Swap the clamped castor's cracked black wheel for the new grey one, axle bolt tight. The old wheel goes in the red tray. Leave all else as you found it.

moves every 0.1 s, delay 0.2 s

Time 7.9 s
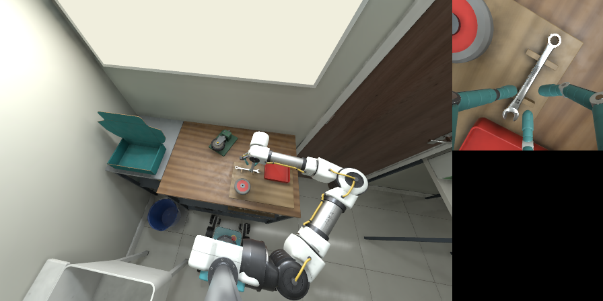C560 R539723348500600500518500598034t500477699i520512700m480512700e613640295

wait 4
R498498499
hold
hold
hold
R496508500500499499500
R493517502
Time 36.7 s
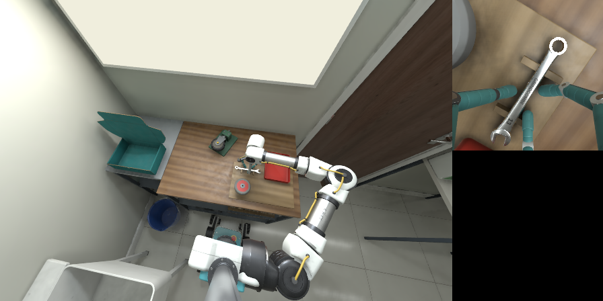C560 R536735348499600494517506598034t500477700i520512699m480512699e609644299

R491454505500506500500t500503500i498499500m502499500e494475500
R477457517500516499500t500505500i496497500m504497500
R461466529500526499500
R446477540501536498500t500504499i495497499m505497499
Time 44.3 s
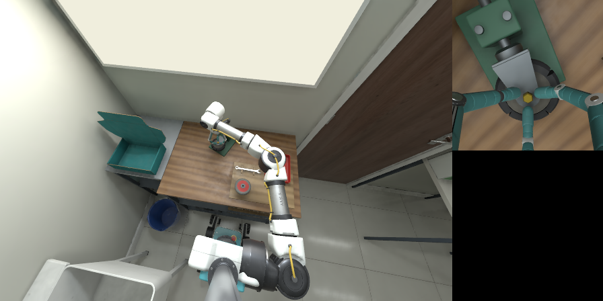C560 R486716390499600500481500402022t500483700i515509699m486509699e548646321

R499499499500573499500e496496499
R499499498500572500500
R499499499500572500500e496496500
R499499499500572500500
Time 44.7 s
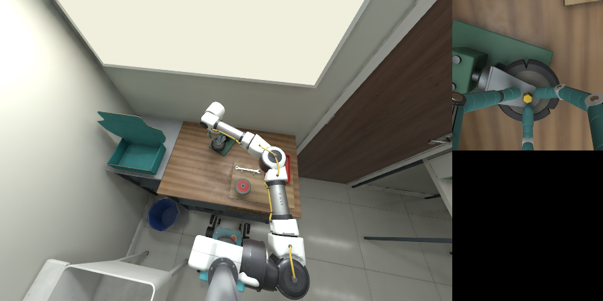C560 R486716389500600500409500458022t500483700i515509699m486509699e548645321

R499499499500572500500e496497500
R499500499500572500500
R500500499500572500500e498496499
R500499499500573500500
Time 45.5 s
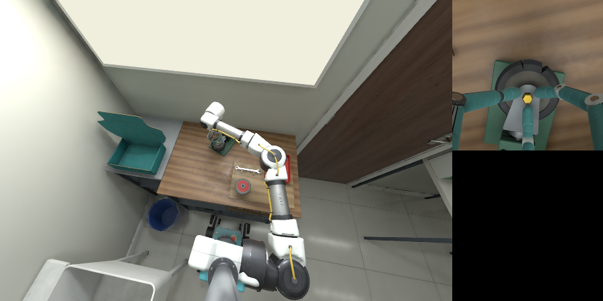C560 R486716390500600500459500591022t500483700i515508699m486509699e547642320

R499499499500572500500
R500499499500572500500
R500499499500572500500e497495499
R500499499500568500500
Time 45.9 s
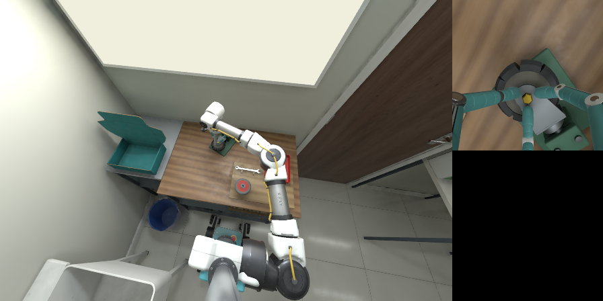C560 R486716390500600500540500592022t500483700i515509700m486509699e547640320

R499499499500559500500
R499499499500547500500
R499499499500535500500e498498499
R499499499500523500500
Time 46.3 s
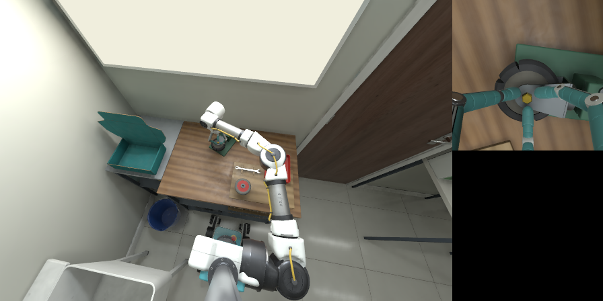C560 R486716390500600499590500543022t500483700i515509700m486509699e546638320

hold
R499499499
hold
hold
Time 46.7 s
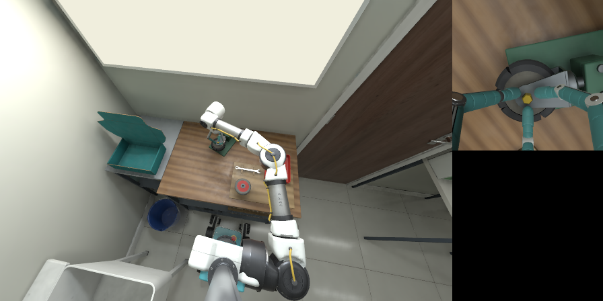C560 R486716390500600499597500524022t500483700i515509700m486509699e546637320

Rt500503500i498499500m502498500
Rt500505500i496497500m504497500
Rt500505500i496497500m504497500
Rt500505500i496497500m504498500
Rt500502500i495498500m505497500
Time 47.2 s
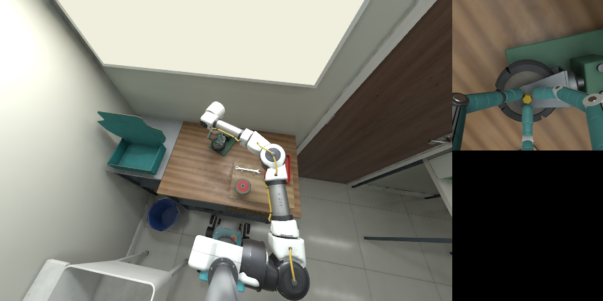C560 R486716390500600499597500524012t500488700i511506700m489506700e546637320

Ri499500500m501499500
Rt500506497i494497497m506496497
Rt500510496i489494495m511494495
R499499499501498500500t500512496i486492494m515492494
R499499499501488500500
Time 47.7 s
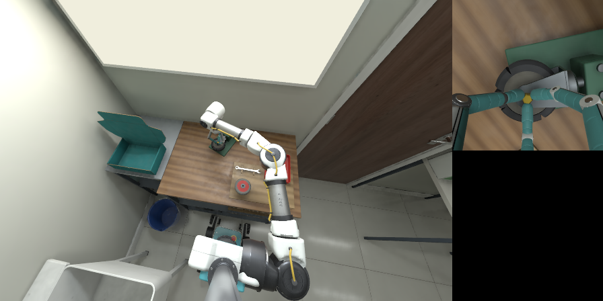C560 R486716390500600499597500524009t500489699i509505699m490505699e546637320

R500499499500474500500m514492494
R500499499500456500500e498505501
R500499499500442500500
R500499499500433500500
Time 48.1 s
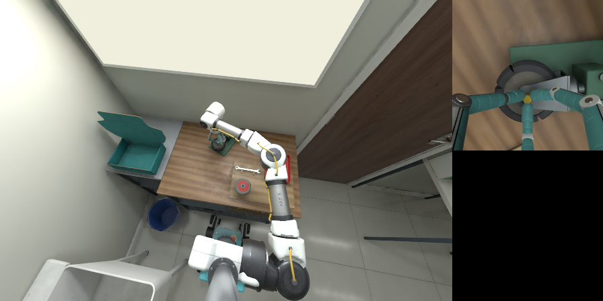C560 R486716390500600500583500555008t500489699i509505699m490505699e547638320

R500499499500429500500e499508501
R500499499501428500500
R499498499501428500500
R500499499501428500500e499507502
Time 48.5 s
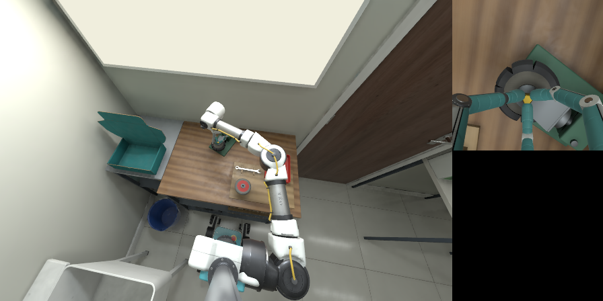C560 R486716390500600500527500596008t500489699i509505699m491505699e547640320

R500499499500428499500
R500499499500428499500
R499499499500428500500e497506501
R500499499500428500500i487491494
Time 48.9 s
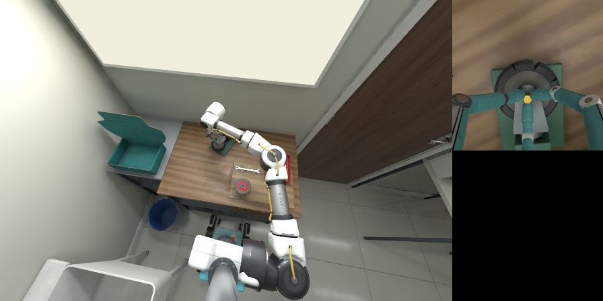C560 R486716390500600500447500585008t500490699i509505699m491505699e548643321

R500498499500428500500
R500499499500428500500e499505500
R499499499500428500500
R499499499500428500500
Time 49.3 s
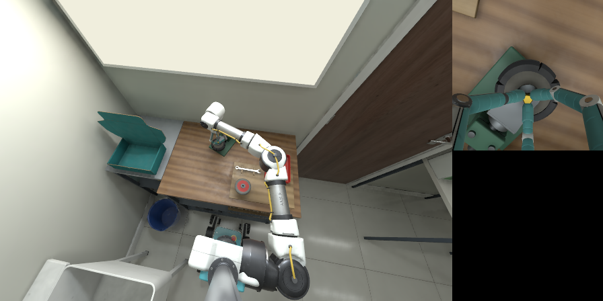C560 R486716390500600500401500517008t500490699i509505699m491506699e548644321

R499499499500428500500e497504500
R499498499500428500500
R499498499501427500500
R499499499501427500500e498504501
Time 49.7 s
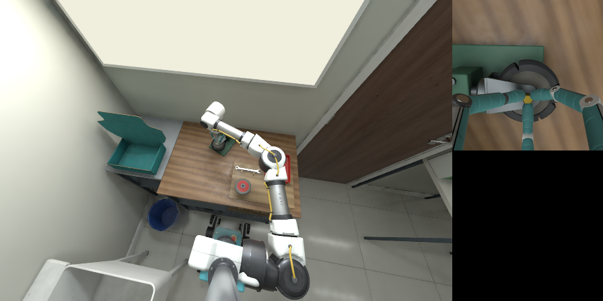C560 R486716390500600500422500438008t500490699i509505699m491506699e548645321

R500499499500428500500
R499499499500428500500e496501500
R499499499500429500500
R499498499500437500500
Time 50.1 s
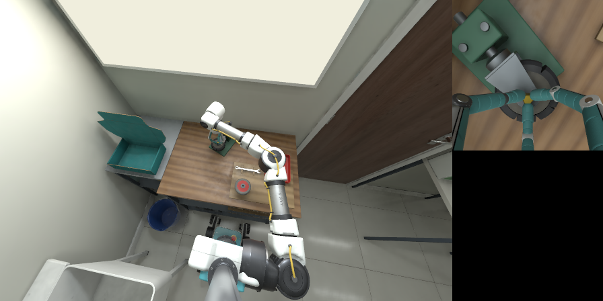C560 R486716390500600500494500400008t500490699i509505699m491506699e548646321

R499499499500447500500
R499499499500460500500
R500499499501471500500t500508497i490493496m510494496
R500499499501482500500t500503499i497498499m503498499
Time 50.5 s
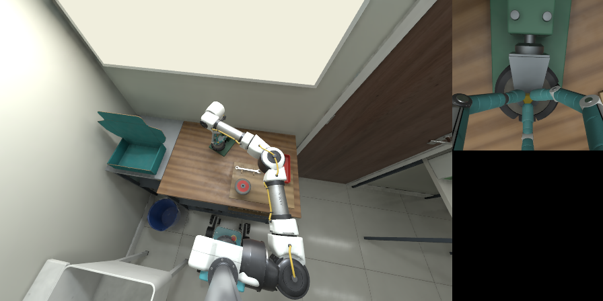C560 R486716390500600499556500417008t500490699i509505699m491506699e547647321

Rt500499500i501500500m499500500
R499499499500497500500t500499500i501501500m499501500
R499499499t500498500i502501500m499501500
Rt500498500i502501500m499501500
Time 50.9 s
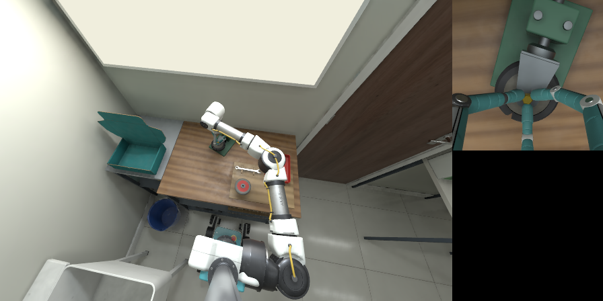C560 R486716390500600500569500427012t500488699i510506699m489506700e548648321

Rt500496500i503502500m497502500
hold
Ri502501500
hold
R499499499500502500500e497497500
